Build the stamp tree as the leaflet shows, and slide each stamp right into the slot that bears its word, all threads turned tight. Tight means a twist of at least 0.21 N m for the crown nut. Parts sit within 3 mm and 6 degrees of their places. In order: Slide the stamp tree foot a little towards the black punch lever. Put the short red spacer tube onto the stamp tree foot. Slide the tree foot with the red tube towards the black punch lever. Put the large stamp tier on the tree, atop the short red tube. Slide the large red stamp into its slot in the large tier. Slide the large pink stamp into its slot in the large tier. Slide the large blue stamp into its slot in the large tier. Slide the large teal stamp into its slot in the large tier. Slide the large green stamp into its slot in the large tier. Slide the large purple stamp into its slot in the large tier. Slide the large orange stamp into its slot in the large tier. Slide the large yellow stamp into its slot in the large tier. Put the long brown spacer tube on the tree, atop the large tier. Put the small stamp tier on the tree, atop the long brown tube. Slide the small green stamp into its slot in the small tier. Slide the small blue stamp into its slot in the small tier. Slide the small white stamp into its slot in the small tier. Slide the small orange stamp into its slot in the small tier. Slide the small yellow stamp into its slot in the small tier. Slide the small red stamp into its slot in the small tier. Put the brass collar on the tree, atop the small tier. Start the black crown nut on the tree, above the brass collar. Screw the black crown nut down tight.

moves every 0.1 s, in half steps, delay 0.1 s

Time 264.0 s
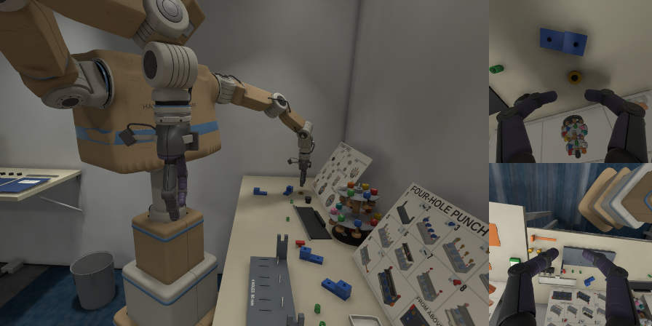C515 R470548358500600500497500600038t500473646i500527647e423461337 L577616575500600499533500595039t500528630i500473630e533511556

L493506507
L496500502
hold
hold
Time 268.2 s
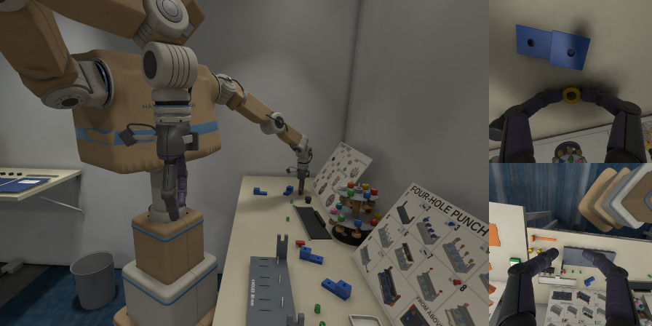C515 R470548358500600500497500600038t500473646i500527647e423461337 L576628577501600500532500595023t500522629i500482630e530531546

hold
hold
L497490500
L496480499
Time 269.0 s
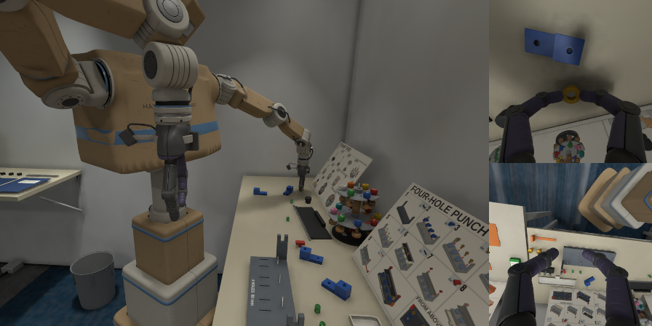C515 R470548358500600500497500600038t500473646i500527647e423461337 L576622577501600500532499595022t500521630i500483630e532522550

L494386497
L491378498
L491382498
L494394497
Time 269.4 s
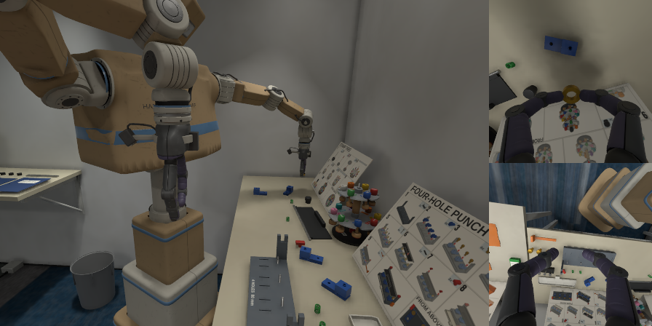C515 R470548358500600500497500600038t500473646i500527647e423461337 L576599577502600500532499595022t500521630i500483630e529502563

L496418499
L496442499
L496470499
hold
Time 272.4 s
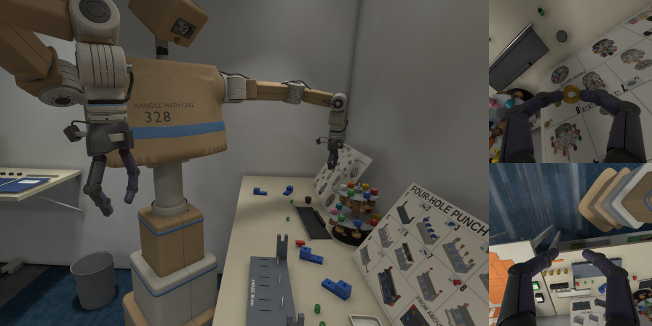C515 R442548361500600500523500597038t500473646i500527647e390461353 L601581536501600500554500584022t500521630i500483630e551495546

L498466387500492500500e525484444
L500466388499492501500e527474432
L500466388499492501500e525468423
L500466388500492500500e521462416
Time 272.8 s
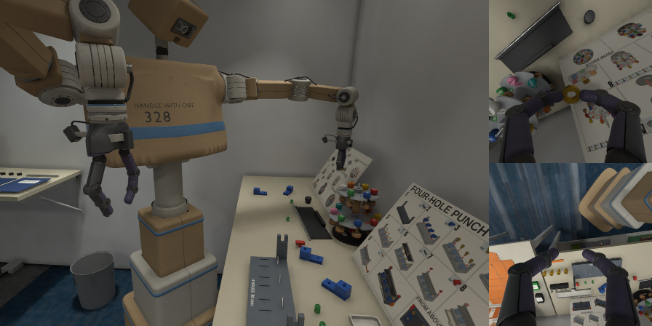C515 R442548361500600500523500597038t500473646i500527647e390461353 L602575512501600500549500587022t500521630i500483630e556492535

L498464387500492500500
L499466385500492500500
L500476388499494501500e505482391
L500494402497494500500
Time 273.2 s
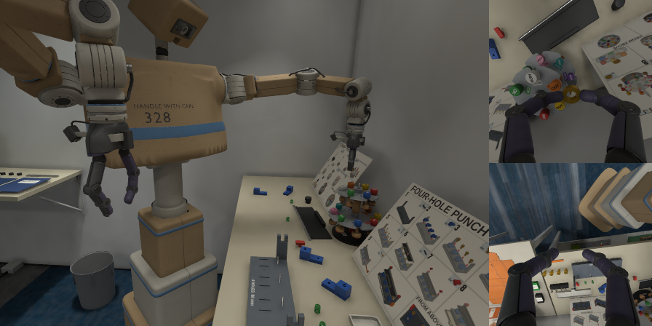C515 R442548361500600500523500597038t500473646i500527647e390461353 L602568485500600500543499590022t500521630i500483630e559485511

L499508418499494499500
L497520453
L496518483
L496512499
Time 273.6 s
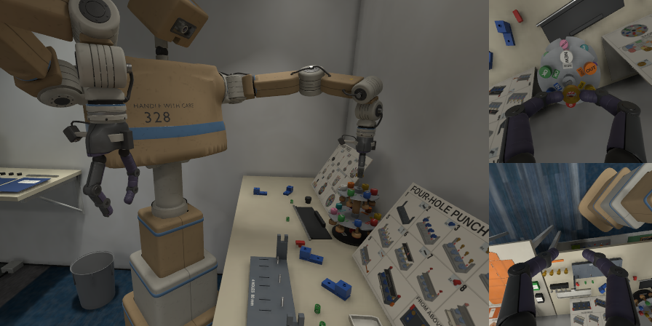C515 R442549361500600500523500597038t500473646i500527647e390461353 L603570471500600500540500592022t500521630i500483630e559486500

L496504499
hold
hold
hold
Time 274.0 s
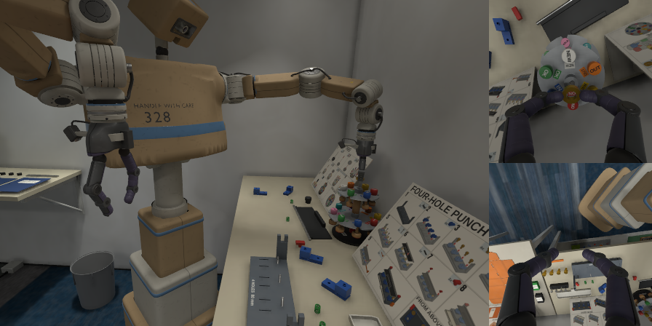C515 R442548361500600500523500597038t500473646i500527647e390461353 L603572470500600500540500592022t500521630i500483630e559487499

hold
hold
hold
L494498503
L493498505
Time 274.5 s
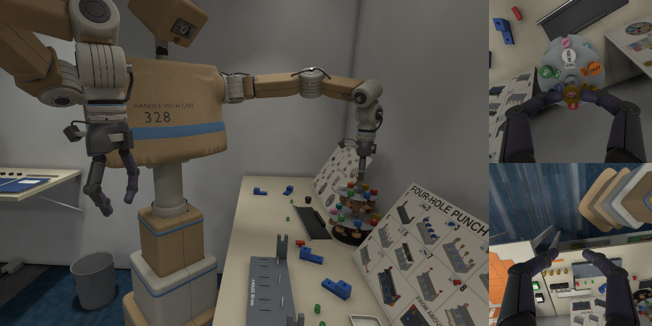C515 R442548361500600500523500597038t500473646i500527647e390461353 L603572470500600500540500592022t500521630i500483630e559487499

hold
hold
hold
L496510502
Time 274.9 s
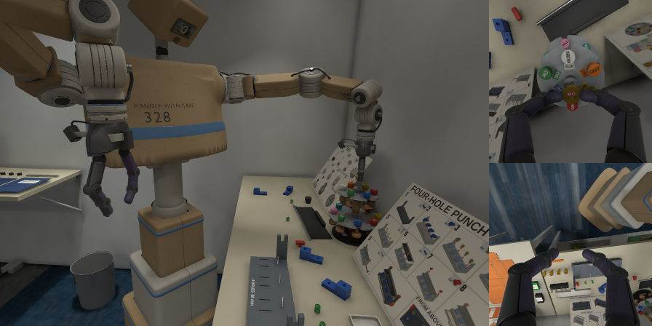C515 R442548361500600500523500597038t500473646i500527647e390461353 L603572471500600500540500592022t500521630i500483630e559487500

L494524500
L494526500
L496522499
L496512502
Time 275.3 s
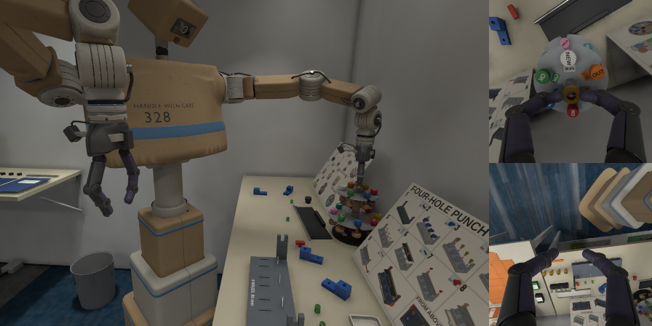C515 R442548361500600500523500597038t500473646i500527647e390461353 L603577470500600500540500592022t500521630i500483630e559490499

L496504502
hold
hold
hold
L494500500
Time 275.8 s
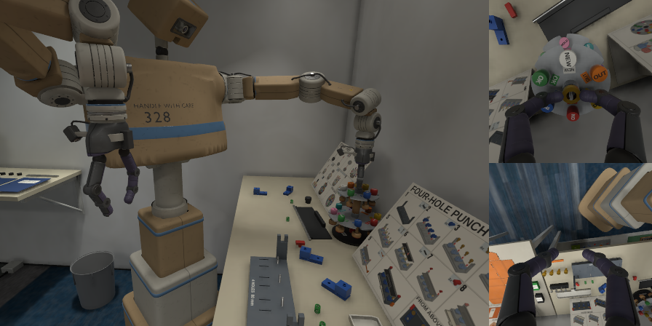C515 R442548361500600500523500597038t500473646i500527647e390461353 L603579470500600500540500592022t500521630i500483630e559491499

L496504499500500497500
hold
L496500502
L496502502
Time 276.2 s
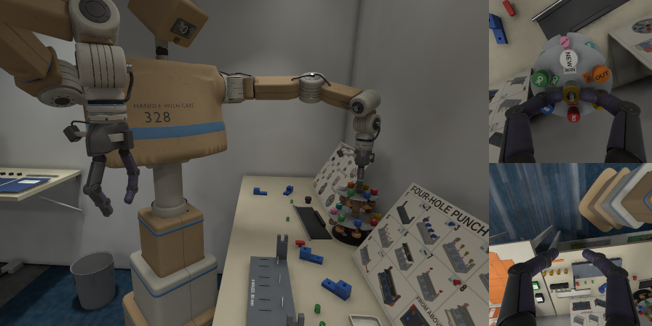C515 R442548361500600500523500597038t500473646i500527647e390461353 L603580470501600500540500592022t500521630i500483630e559492499

hold
hold
L496498502
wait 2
Lt500498499i500503499
L496498502499500501500t500500501i500501500
Lt500502500i500498500
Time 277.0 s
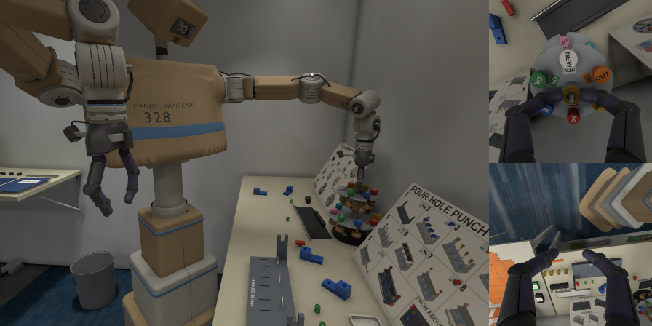C515 R441548361500600500523500597038t500473646i500527647e390461353 L603581470501600500540500592022t500521630i500483630e559492499

L496496502t500505501i500496500
L496486502t500506501i500493500
L493472502t500504500
L493450502t500501499
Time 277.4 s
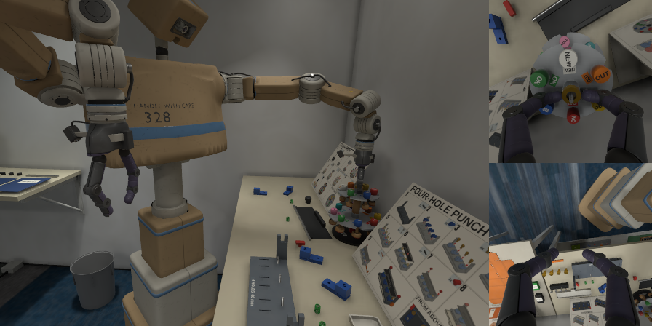C515 R442548361500600500523500597038t500473646i500527647e390461353 L603580470501600499540500592030t500526631i500479630e559492499

L496436502t500499499
L496442502
L494460500
L493480502
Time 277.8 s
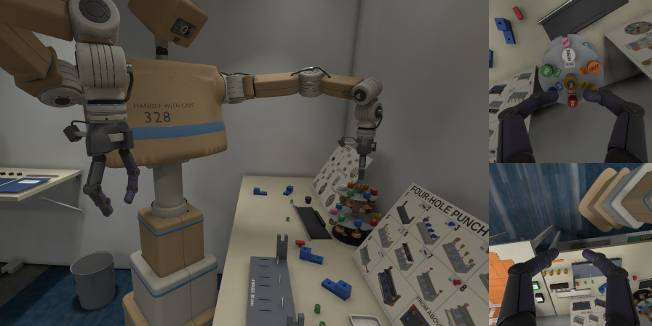C515 R441548361500600500523500597038t500473646i500527647e390461353 L603569470501600499540501592035t500526630i500475630e559486500

hold
hold
L496496502
hold
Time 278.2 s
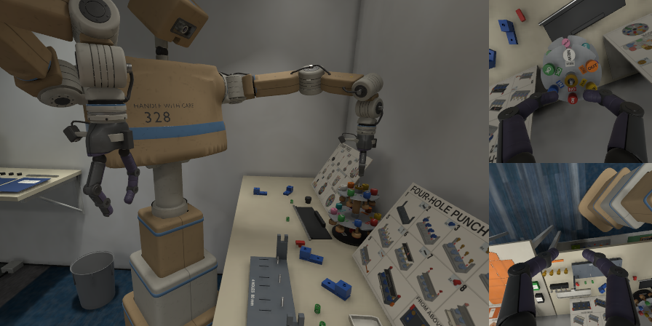C515 R442548361500600500523500597038t500473646i500527647e390461353 L603567470501600499540500592035t500526630i500475630e559485500

hold
Lt500500501i500499501
Lt500505506i500494506
Lt500518514i500479515
Lt500532516i500463516
Lt500538510i500460509
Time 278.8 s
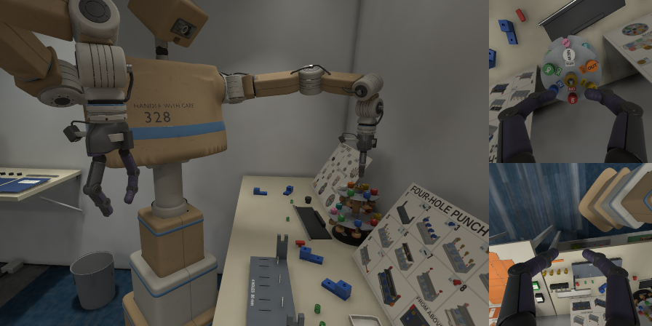C515 R442548361500600500523500597038t500473646i500527647e390461353 L603567470501600499540500592049t500533637i500467637e559485500

Lt500526503
Lt500516499i500487499
Lt500508499
hold
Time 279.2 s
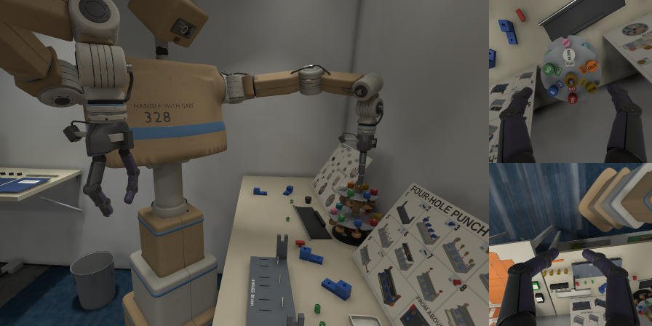C515 R442548361500600500523500597038t500473646i500527647e390461353 L603567470501600499540500592126t500572647i500427647e559485500

L493496502t500496500i500507500
L483492506t500488500i500512500
L472488515501496499500i500512500
L455486534501488499500t500491499i500511500e501480566
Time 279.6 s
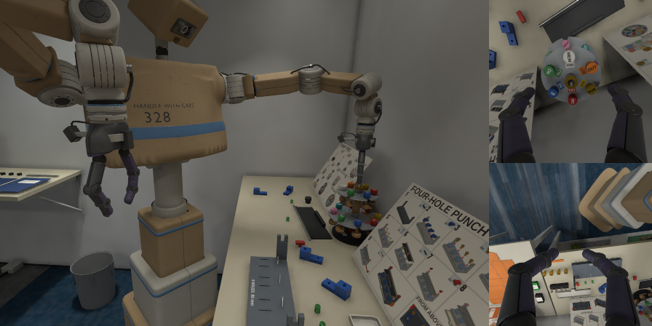C515 R442548361500600500523500597038t500473646i500527647e390461353 L600566472501600500539500592110t500564647i500437647e559484505

L443490556500476500500t500493499i500511500e497482592
L440506583499458501500t500494500i500511500e492498607
L448522601499442501500t500494500i500511500e486520607
L461534605499434501500t500493500i500511500e480532599
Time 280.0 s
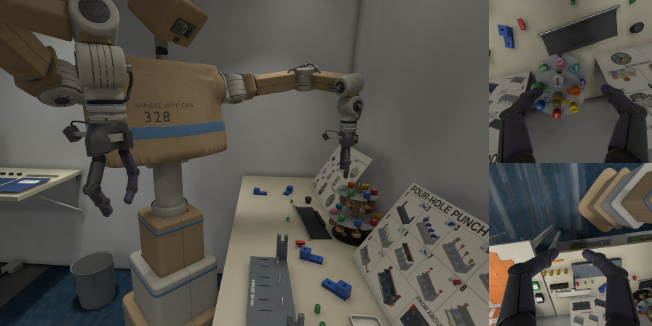C515 R441548361500600500523500597038t500473646i500527647e390461353 L591567485502600500518500598092t500557646i500449647e558482522

L471542609500430503500t500492500i500511500
L475548610500428503500t500492500i500512500
L475548607499428501500t500492500i500512500
L475548610500426500500t500492500i500505500
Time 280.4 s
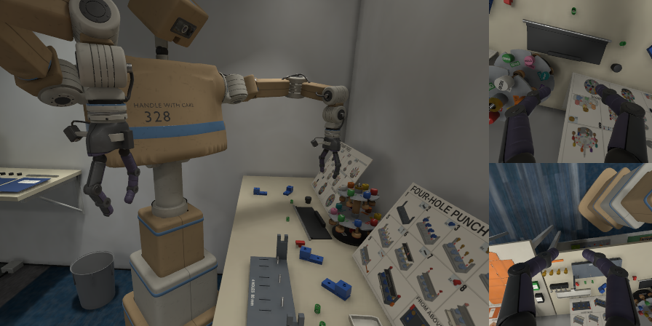C515 R442548361500600500523500597038t500473646i500527647e391461353 L585577507501600500467500594069t500547646i500462647e552490543

L475546607500428500500t500492500i500505500
L476548609500428500500t500491500
L478554604501430501500t500499500i500504500
L478566594500436500500t500496499i500510498e472508534
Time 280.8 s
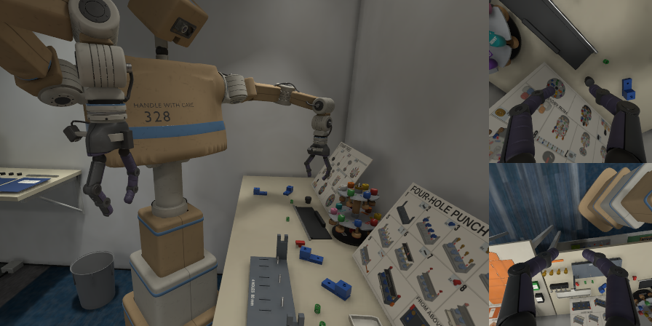C515 R441548361500600500523500597038t500473646i500527647e390461353 L581588530500600499424501565053t500537646i500468647e542498558

L482578581501446499500t500495500i500501500
L487582559501462499500t500495500
L493578534500476497500t500499500i500498500
L495558517t500498500i500498500
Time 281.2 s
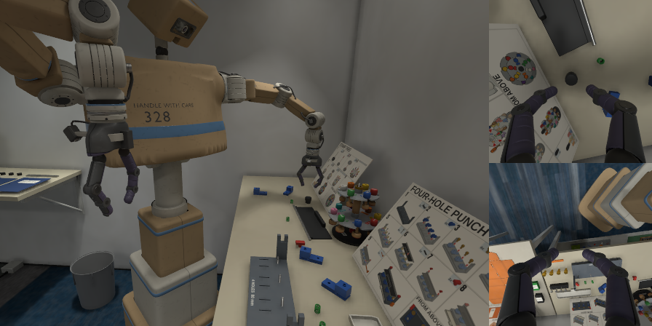C515 R441548361500600500523500597038t500473646i500527647e390461353 L578605545500600500406499534046t500533646i500470647e539499562

L495532506499498499500
L496514499
hold
L499498499
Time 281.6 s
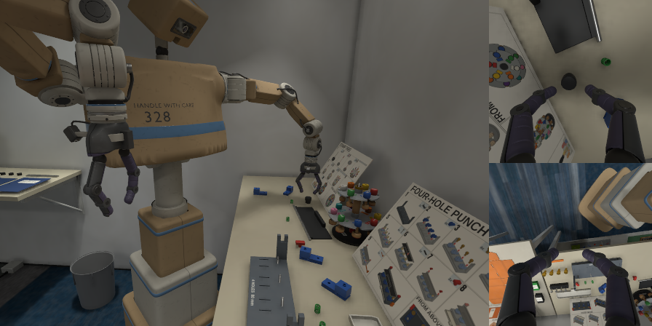C515 R442548361500600500523500597038t500473646i500527647e390461353 L578612547500600500405500531045t500531646i500470647e542500558

L497498500
L497498500
L497496500500498500500
hold
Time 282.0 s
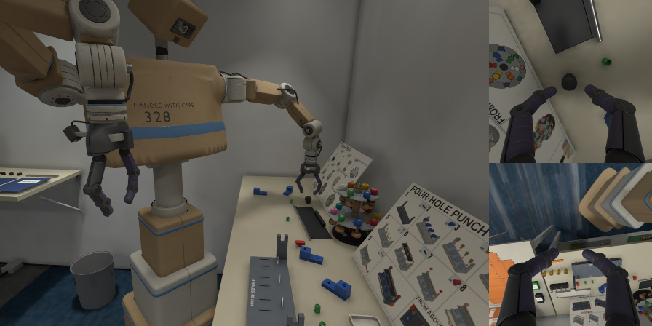C515 R442548361500600500523500597038t500473646i500527647e391461353 L578612547500600500405500531045t500531646i500469647e542500558

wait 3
L499496499
L500496497
hold
hold
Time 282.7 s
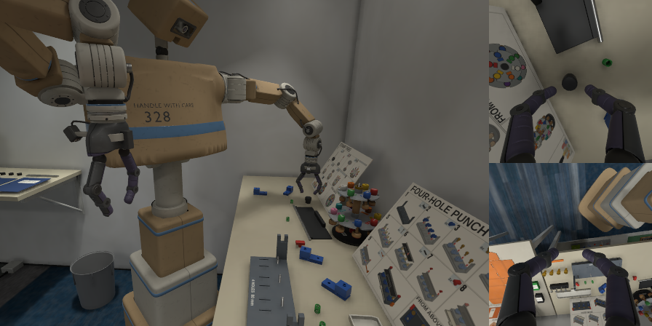C515 R442548361500600500523500597038t500473646i500527647e391461353 L578612546500600500405500531045t500531646i500469647e543500557

hold
L499514501500502500500
L500532500
L500538500
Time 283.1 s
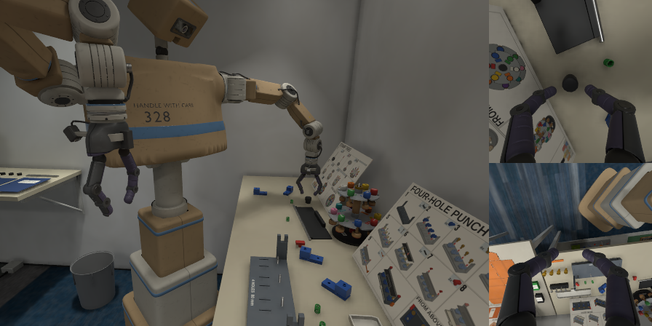C515 R441548361500600500523500597038t500473646i500527647e391461353 L578615546500600500405500531045t500531646i500469647e544500556

L499530499
L497518500e505514486
L497506500
L496498504501500499500
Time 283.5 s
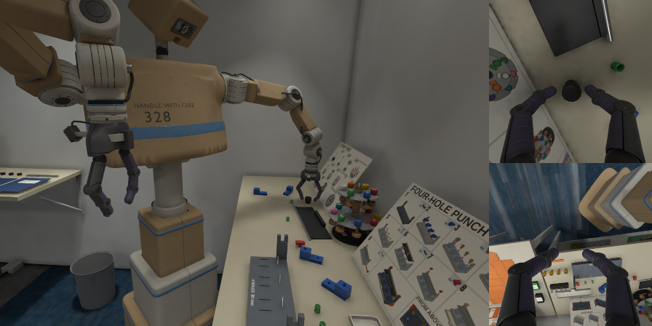C515 R442548361500600500523500597038t500473646i500527647e390461353 L578621546500600500405500531045t500531646i500469647e548503550

hold
hold
hold
Lt500495500i500505500
hold
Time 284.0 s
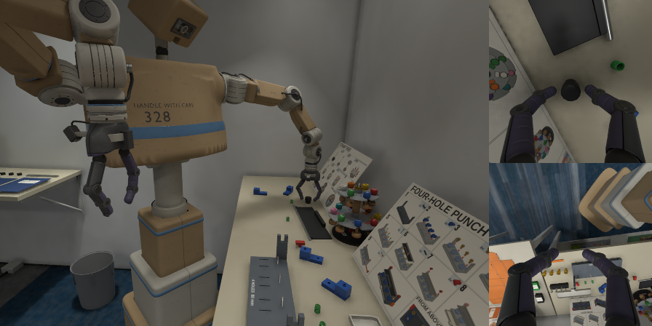C515 R442548361500600500523500597038t500473646i500527647e391461353 L578621546500600500405500532044t500530646i500470647e547503551

Lt500495500i500505500
Lt500495500i500505500
Lt500495500i500505500
Lt500495500i500505500
